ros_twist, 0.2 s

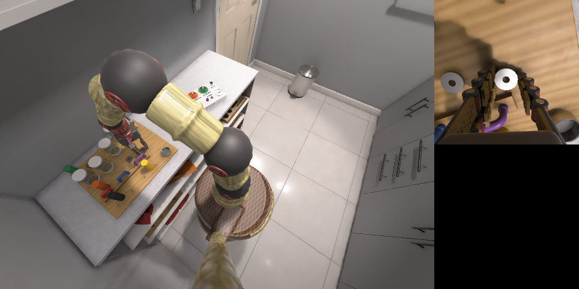R 558 73 34, 0 0 -100, -32 -95 0, 33. Base. Camera 12 140 799, 25 -38 -89, -83 -55 0

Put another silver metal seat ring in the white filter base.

twist: {linear: {x: 0.001, y: 0.001, z: 0.060}, angular: {x: 0.00, y: 0.00, z: 0.00}}
gripper: {position: 0.027}
cmd_vel: {linear: {x: 0.000, y: 0.000}, angular: {z: 0.00}}
